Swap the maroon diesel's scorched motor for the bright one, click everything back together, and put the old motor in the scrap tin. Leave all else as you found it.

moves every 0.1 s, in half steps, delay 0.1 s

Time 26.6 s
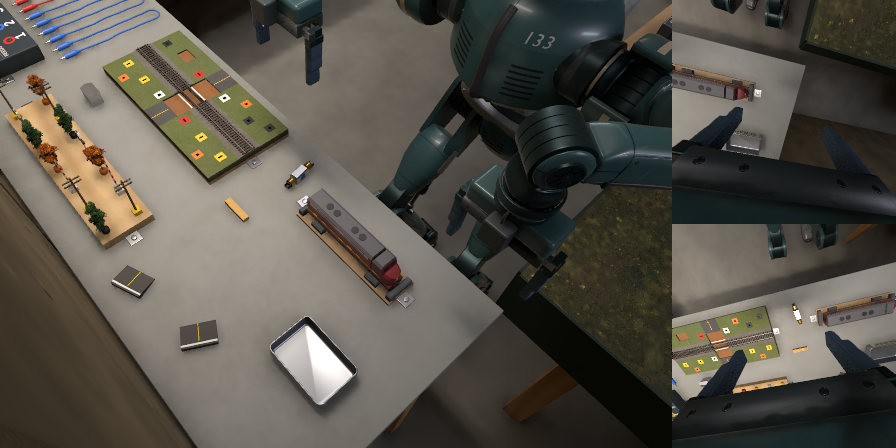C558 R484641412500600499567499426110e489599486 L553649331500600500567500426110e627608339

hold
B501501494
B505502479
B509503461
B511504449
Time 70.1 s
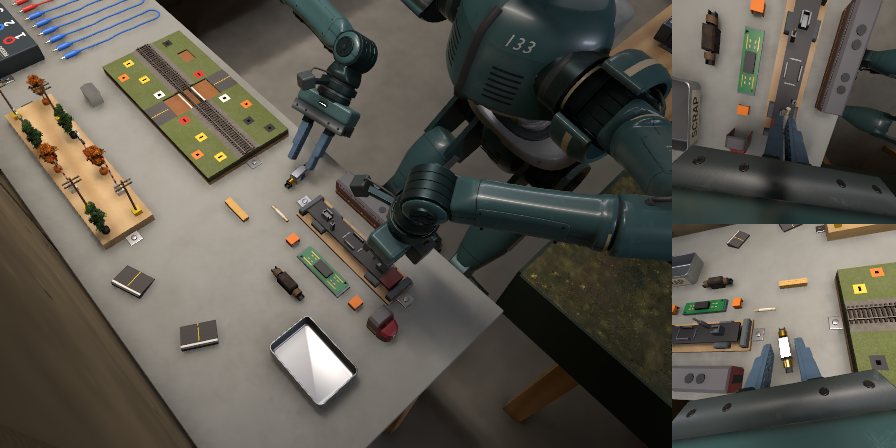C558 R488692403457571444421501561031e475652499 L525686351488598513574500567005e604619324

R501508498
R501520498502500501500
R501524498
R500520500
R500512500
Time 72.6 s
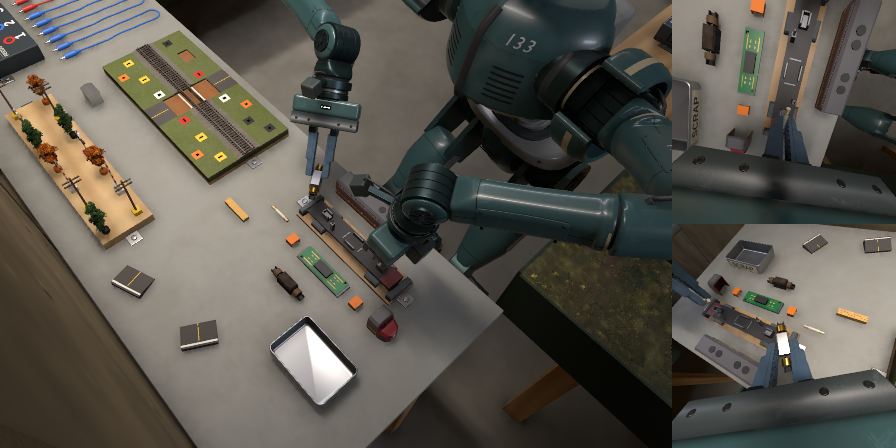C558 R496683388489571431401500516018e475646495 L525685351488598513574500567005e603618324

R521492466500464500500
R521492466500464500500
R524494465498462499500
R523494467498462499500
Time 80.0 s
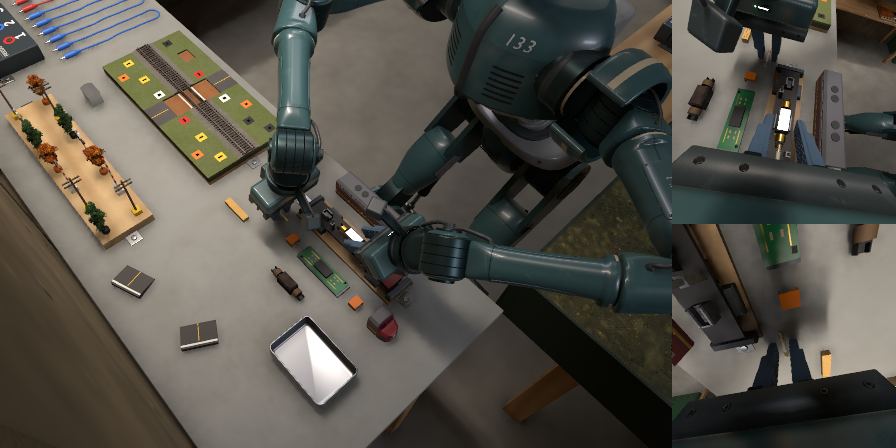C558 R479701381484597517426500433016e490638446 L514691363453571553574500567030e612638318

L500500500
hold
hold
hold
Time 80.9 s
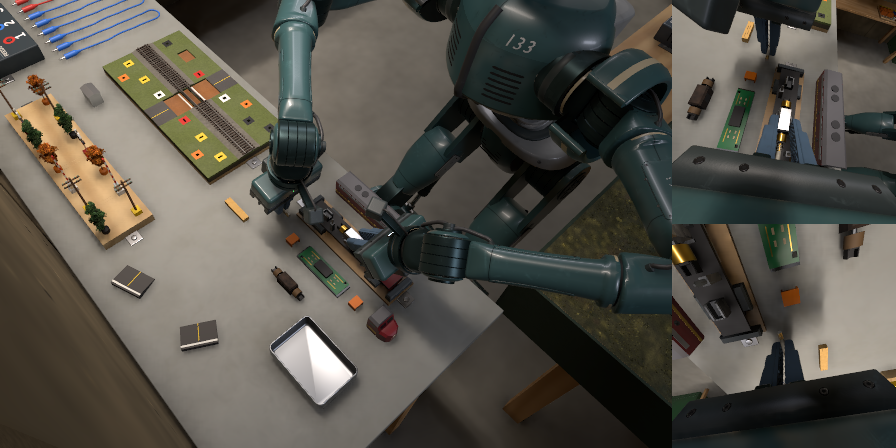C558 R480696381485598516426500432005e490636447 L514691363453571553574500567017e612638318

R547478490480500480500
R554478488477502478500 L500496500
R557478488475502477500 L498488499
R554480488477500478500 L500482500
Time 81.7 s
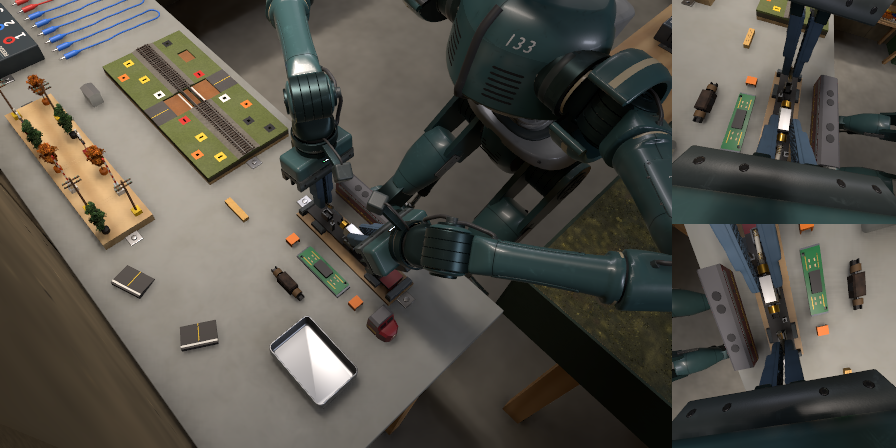C558 R500686377511599487426500433005e484636458 L514687363453571553574500567017e613637318

hold
hold
R508510491
R514520483 L500502500
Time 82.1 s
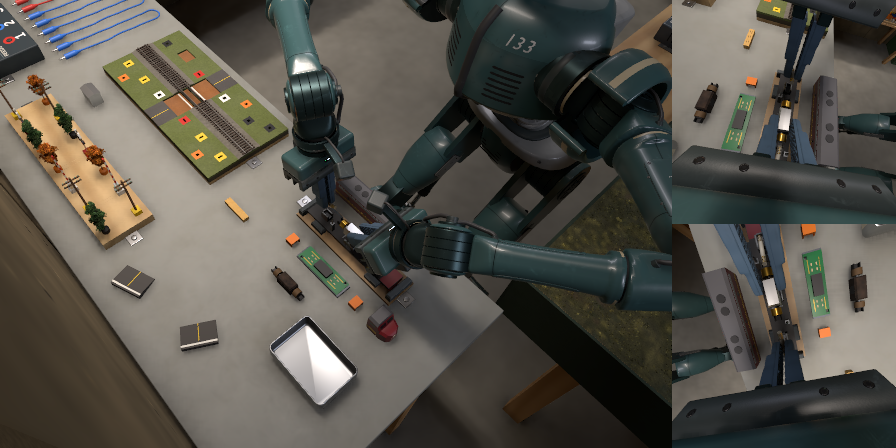C558 R500686377512598487426500433005e484636458 L514687363453571553574500567017e613637318

R513524485
R505522491
R503520497
R501516498
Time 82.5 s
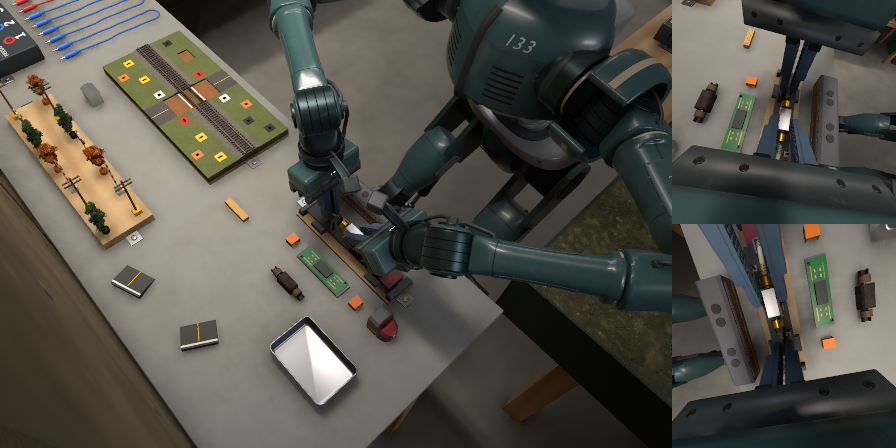C558 R502691374512598487426500433005e485638455 L514687363453571553574500567017e613637318

hold
R500504500500500500506
hold
R498500499 L501502498
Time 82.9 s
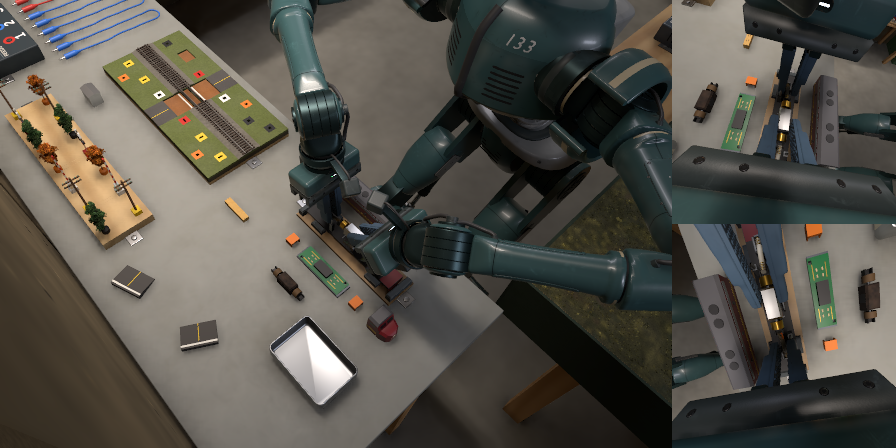C558 R503692374512598487426500433011e485639455 L514687363453571553574500567017e613637318

R498484499 L501510498
R500466500 L500518500
R502472501 L499518502
R500488500 L500516500
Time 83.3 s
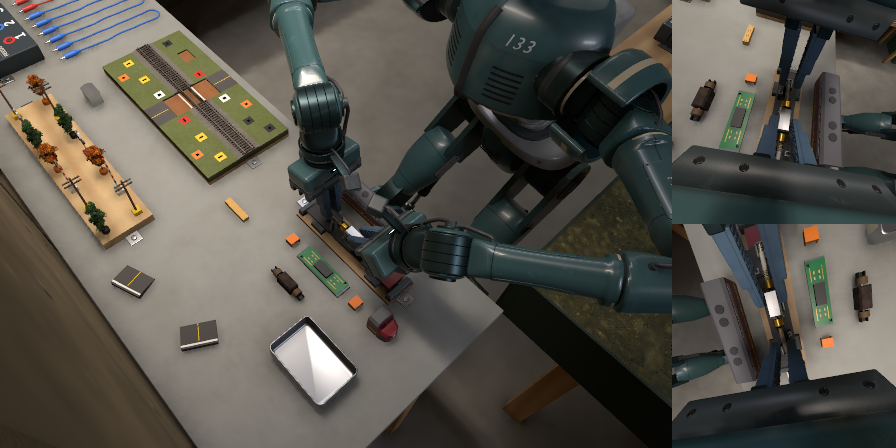C558 R502688374512598487426500433011e485637455 L514690363453571553575500567017e613638318

hold
R500500500 L500504500
hold
hold
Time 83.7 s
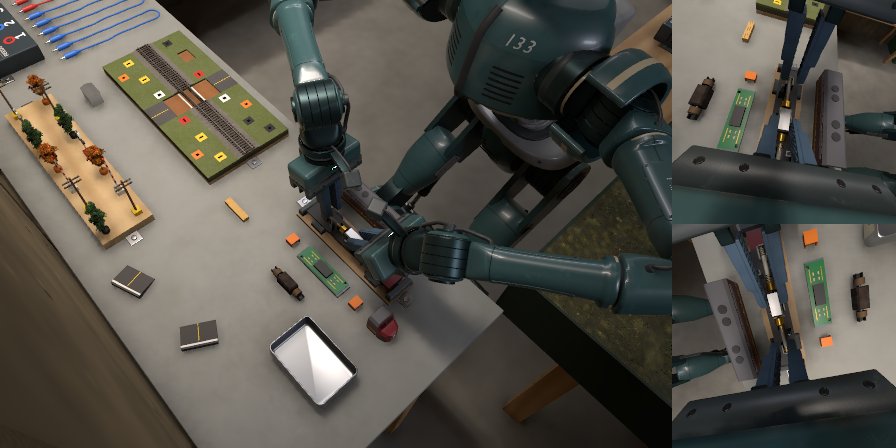C558 R503687374512598487426500433011e485637455 L514691363453570553574500567017e612638318

R488498492495500496520 L500502500500500500513
R476498485489500491500
R463508479482500484500
R455518475477498481500 L500496500
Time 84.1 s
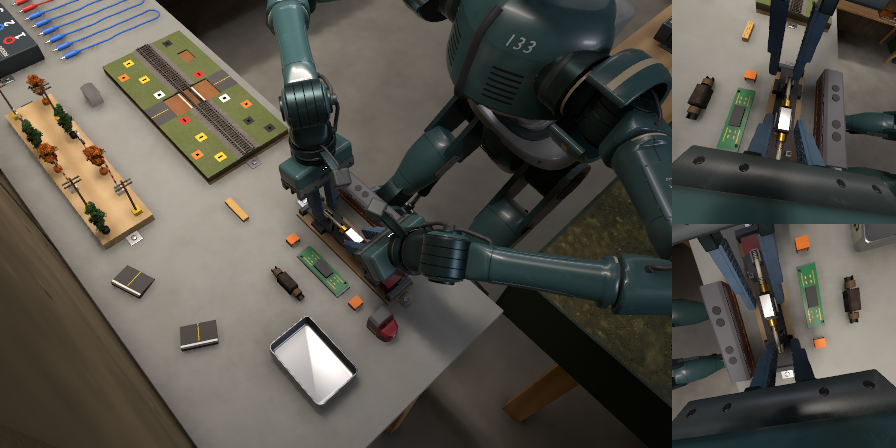C558 R499687372516597482426500433025e485638456 L514692363453570553574500567030e612639318

R452522470475500477500 L500474500
R455524470475500477500 L500454494498500499500
R464530477480500483500 L497466469492500494500e496476505
R473534485488500492500e499526502 L496494439486500488500e486480504
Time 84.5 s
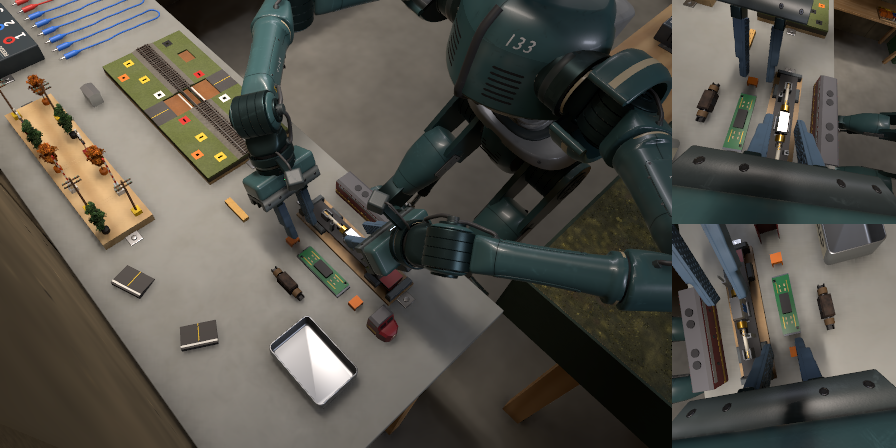C558 R489692366531589466426500433031e482648459 L514685362453571552574500567030e613637318

R486524491495500496500 L494520414480500483500e479486503
L496538402477500481500e469492503
L498548419480500483500e469498503
L498548443488500487500
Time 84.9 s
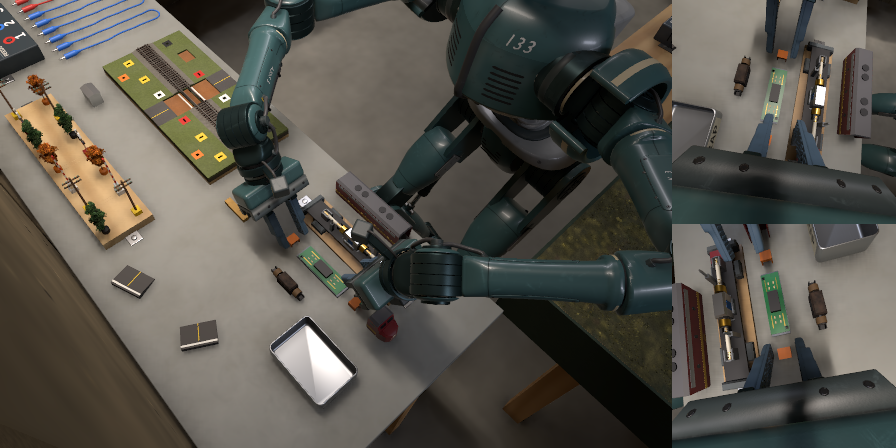C558 R487696365534586463426500433031e483652458 L513690344463583541574500567030e609634319

L498530472
L499512492
L500500500497498500500
hold
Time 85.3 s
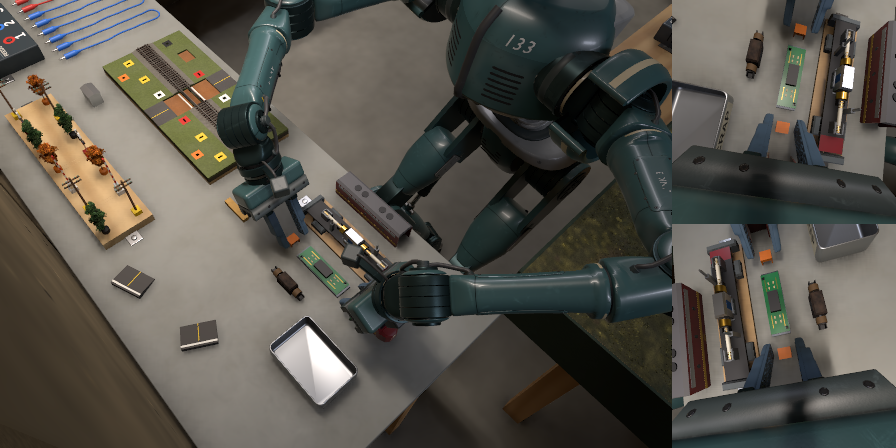C558 R487696365534586463426500433031e482652458 L513696339466586538574500567030e605635319

L500500500500500500500
hold
L500500500
R499502502 L500500500
R499510504 L500508500
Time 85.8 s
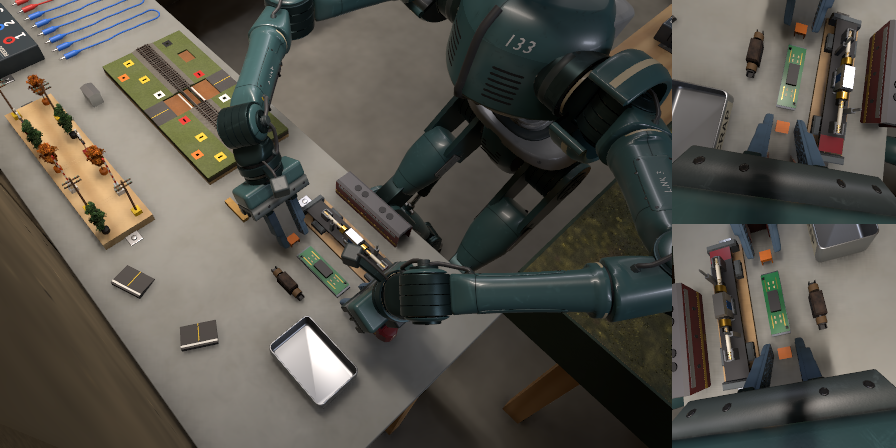C558 R487696365534587463426500433031e482652458 L513696338466586537574500567030e605634319

R499518504 L500518500
R500518503 L502520501
R499514502 L502516501
R500508500
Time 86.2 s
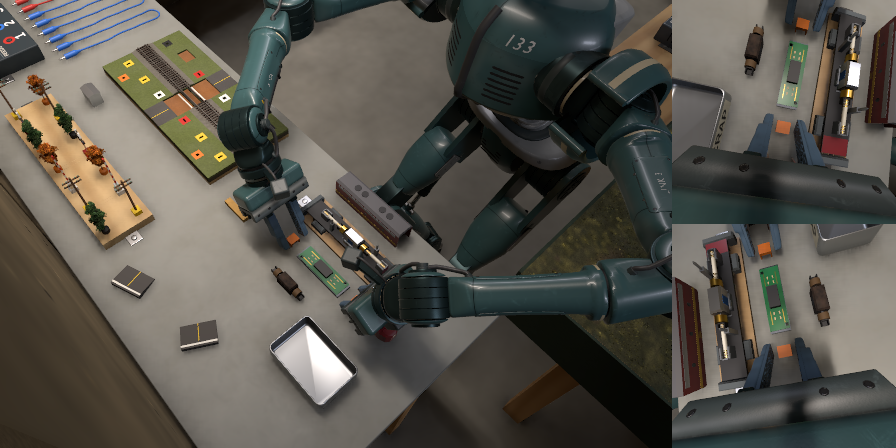C558 R487699365534587463426500433031e482653459 L513699339466586537574500567030e605636319

hold
hold
R500500500500502500479 L498500499499500502480
hold
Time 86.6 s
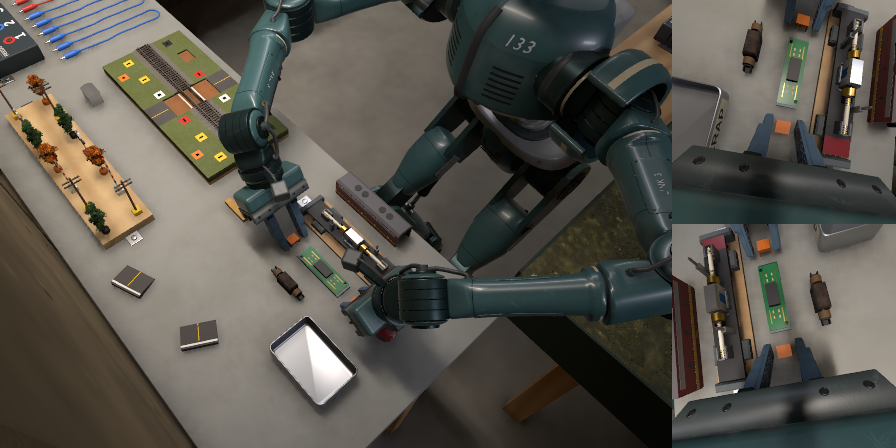C558 R487700365534587463426500433031e482654459 L513699339466586537574500567030e605636319

L500500500500500500500
hold
hold
L500500500
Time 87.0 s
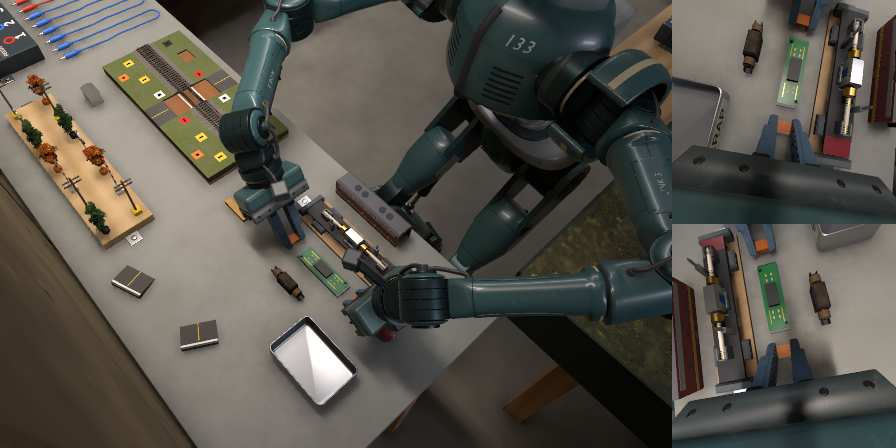C558 R487700365533587463426500433018e482654459 L513699339466586537574500567018e605636319

R500496500 L500496500
R500480500 L500480500
R503460503 L502460501
R515454510 L510454513
R529458519 L519458527
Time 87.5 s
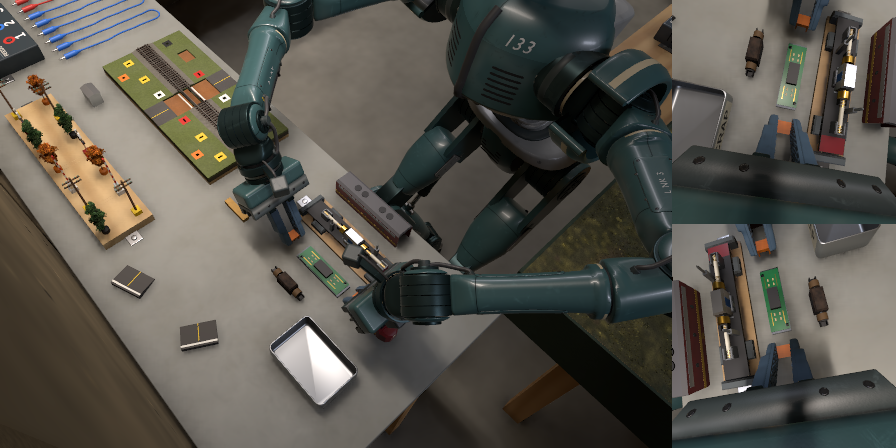C558 R487696366533586463426500433018e482652460 L513695339466586537574500567018e606635319

R547470532 L533470544
R559482539500498500500 L543480555e541486501
R556498537 L540494552
R542506528 L529506540
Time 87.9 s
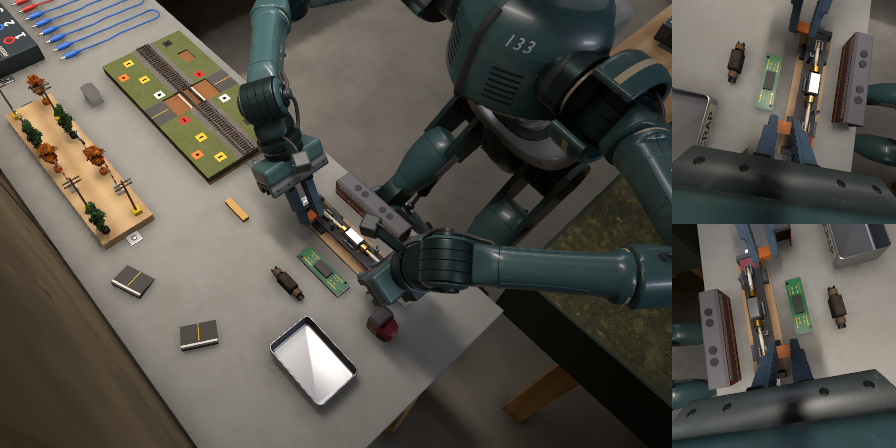C558 R496689372533587462426499433018e479648467 L520688347466587537574501567018e613632319

R522508514 L516508521
hold
hold
hold
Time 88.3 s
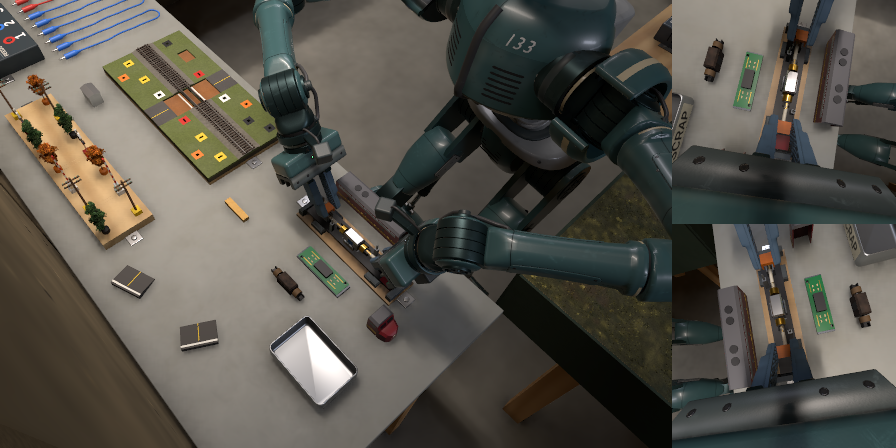C558 R502690375533586463426499433018e478648470 L524689353466587537574500567018e616631319

R500510500 L500512500500498500500
R500520500501500498500 L500522500
R498524499 L500524500
R498530499 L500524500
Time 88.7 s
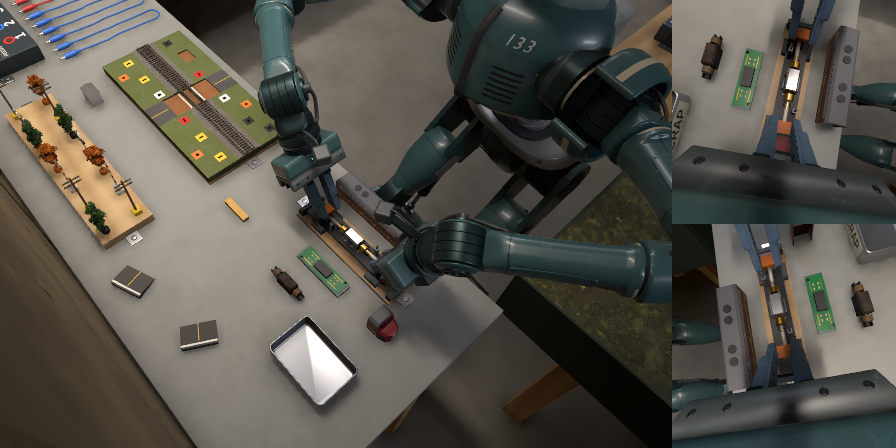C558 R502691375534586462426500433018e478649470 L524692352466587536573501568018e616632319

R500540497 L500528500501500498500
R500548497 L500536500
R500548497 L500536500
R498540496 L502534501
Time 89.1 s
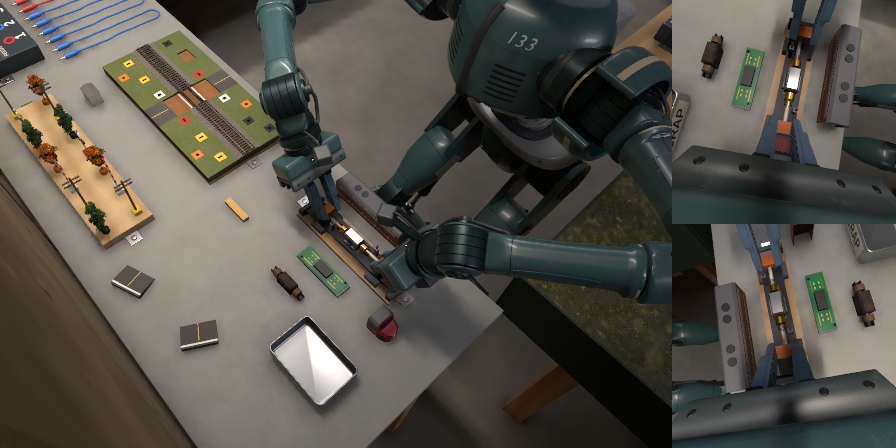C558 R502694375533586461426499433019e478650470 L524692352464586537573502568018e616633319

R498520496 L502524501
R498510496 L500514500
R498498496 L500502500
R498488496 L500492500
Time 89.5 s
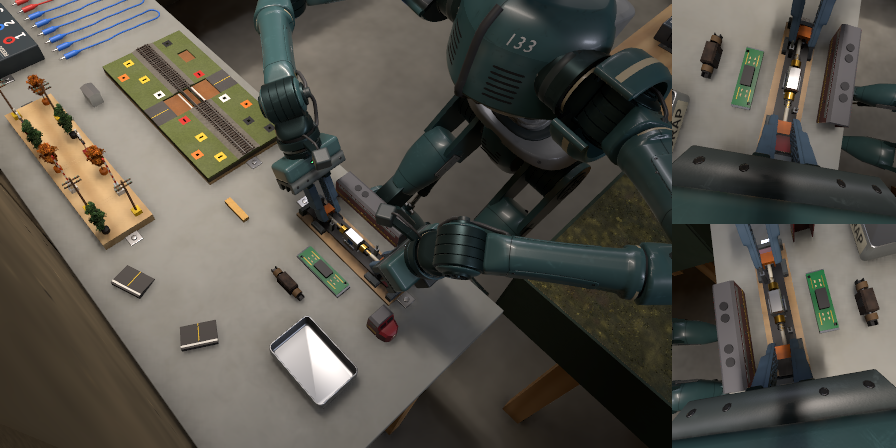C558 R502694375534586463426500433018e478651470 L524692352465586537573501568018e616633319

R500486497 L500490500
R502492501
hold
hold
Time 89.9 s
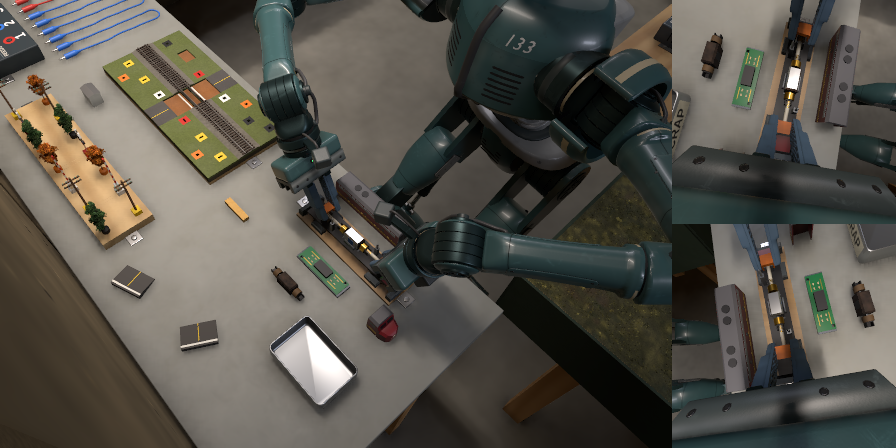C558 R502692375534586463426500433018e478650469 L524691352466587536573500568018e616633319

L500504500
L500508500
L500508500
hold
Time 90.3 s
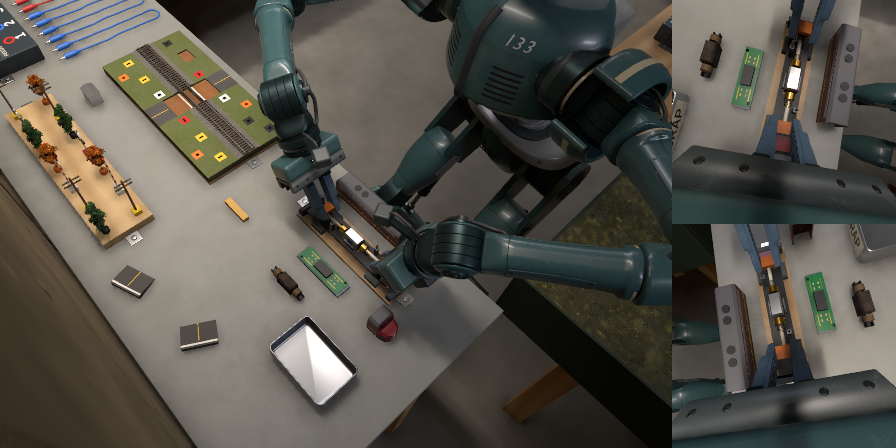C558 R502692375534586463426500433018e478649470 L524692352466587537573500568018e616633319

hold
R498504499
R498508499499502502500
R500510500
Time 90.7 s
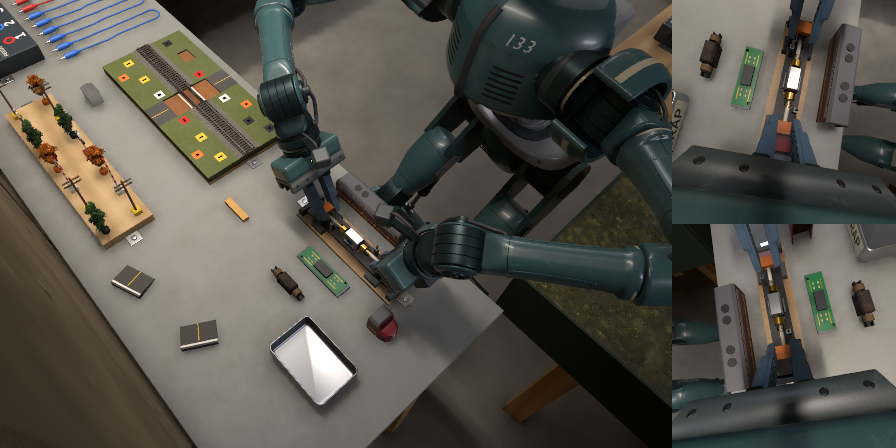C558 R501692375534586463426500433018e478650470 L524692352466586537573500568018e616633319

R500510500500500500500
R500508500
R500508500
hold
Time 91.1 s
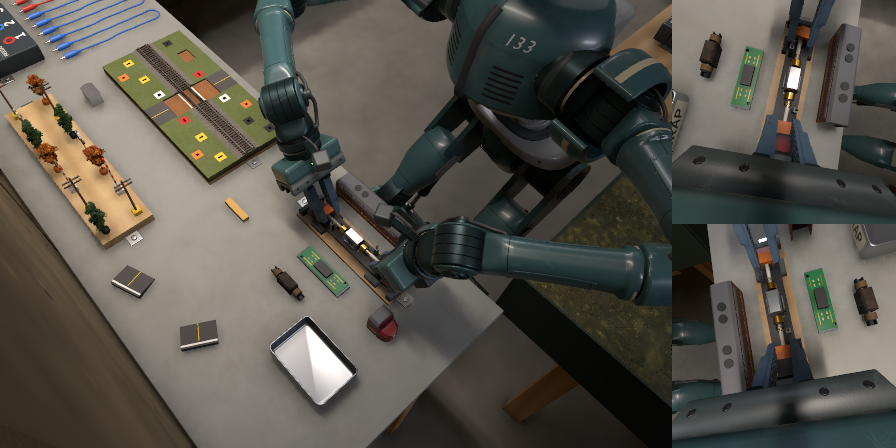C558 R502694375534587463426500433018e478650470 L524692352466586537573500568018e616633319

hold
hold
R500500500500500500510
R500500500500500500507
hold
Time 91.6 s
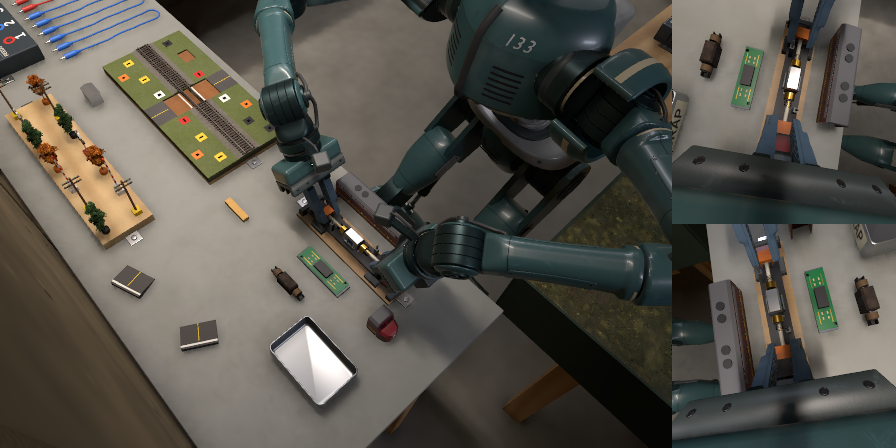C558 R501694375534587463426500433021e478651470 L524692352466586537573500568018e616633319

hold
R498498499
R498490499
R500488500500500500485
hold
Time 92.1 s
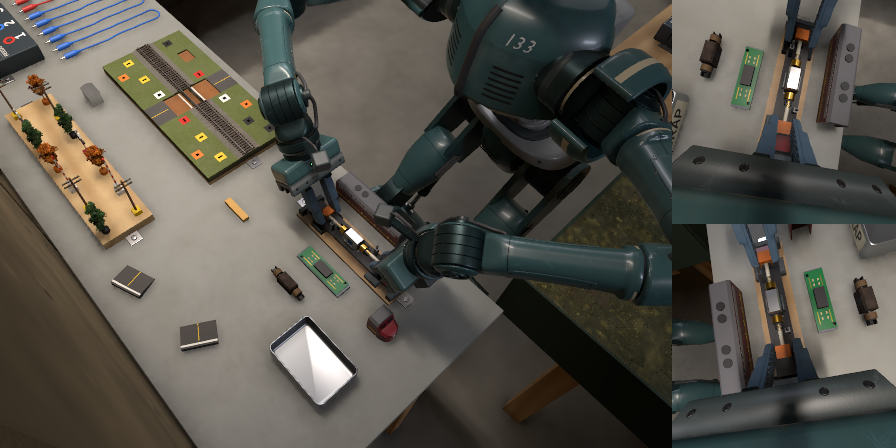C558 R501694375533587463426500433025e478650470 L524692352466586537573500568018e616633319

hold
hold
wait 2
R500510500
R500520500
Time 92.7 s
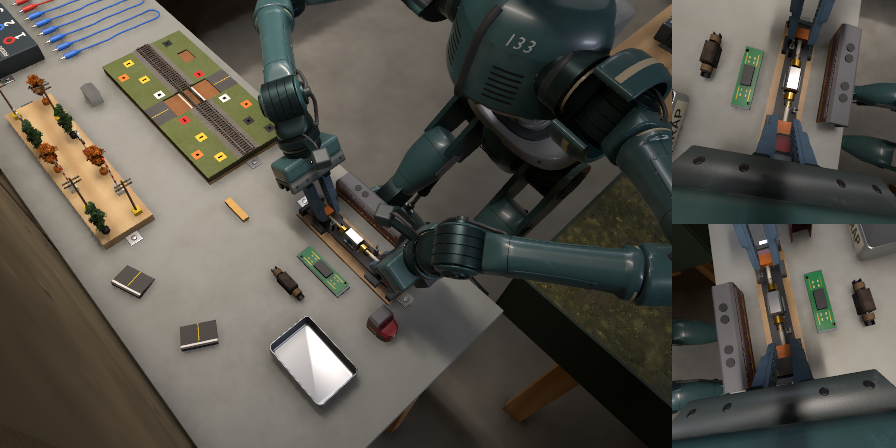C558 R501693375533586463426500433018e478650470 L524692352466586537573500568018e616633319

R500528500
R500536500
R500536500
R500534500
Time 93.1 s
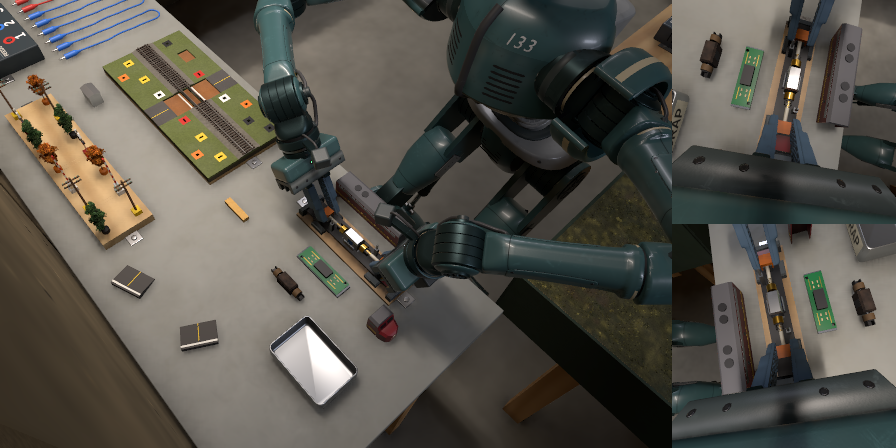C558 R501693375534586461426499433018e478651470 L524692352465586536573501568018e616633319

R500524500
R500514500
R500502500
R500492500 L500502500
R500490500
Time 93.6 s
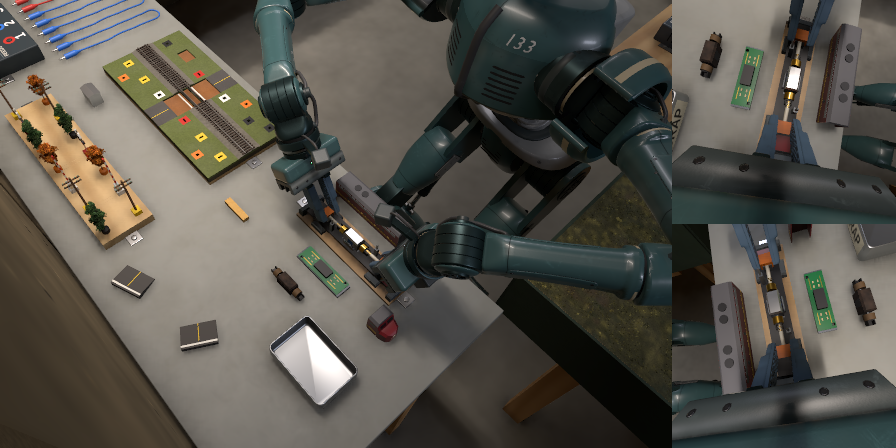C558 R501693375534586462426500433018e478651470 L524692352466586537573500568018e616633319

hold
hold
hold
R500502500
R500506500
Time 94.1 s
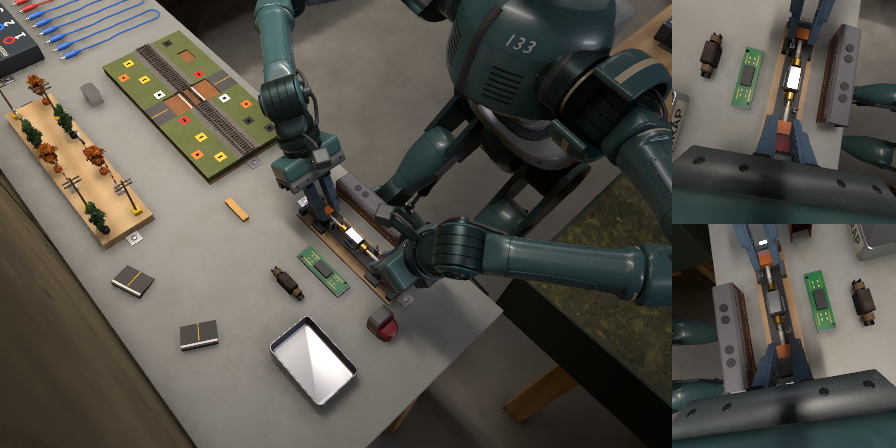C558 R501692375533587463426500433018e478650470 L524692352465586537573500568018e616633319

R500506500
R500502500500500500513 L500502500500500500513
hold
hold
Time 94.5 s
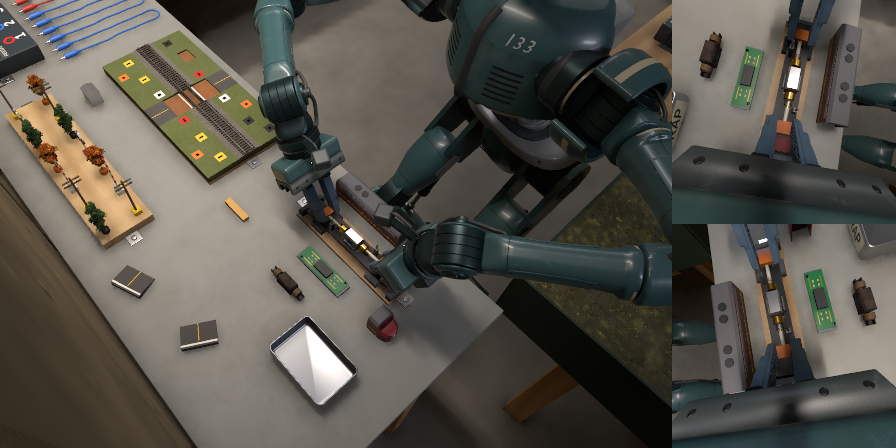C558 R501693375533587463426500433024e478650470 L524693352466586537573500568024e616633319

R500502500
R500498500 L500496500500500500519
R500480500 L500480494e500490503
R500458494500500500511 L499464486e507484504
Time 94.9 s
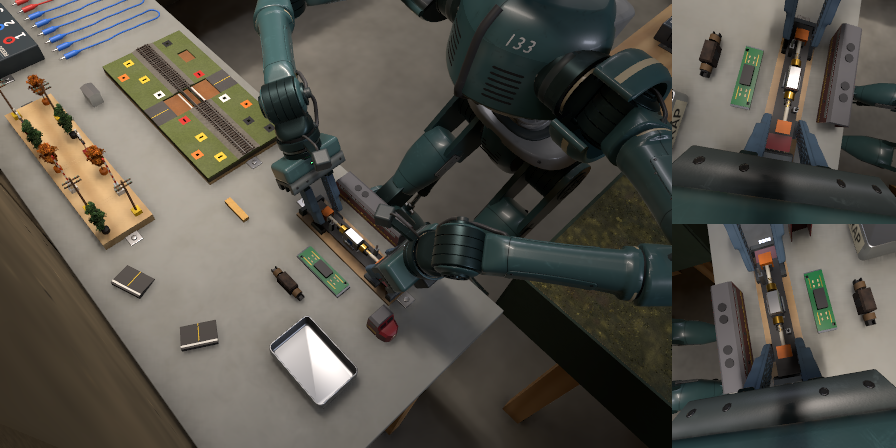C558 R501693375533587463426500433031e478650470 L524692352466586537573500568040e616633319

R499456476 L500470460503500503500
R499468452 L499486433506500505500
R498488428 L499498418506500505500
R497502414 L499500418506498505500
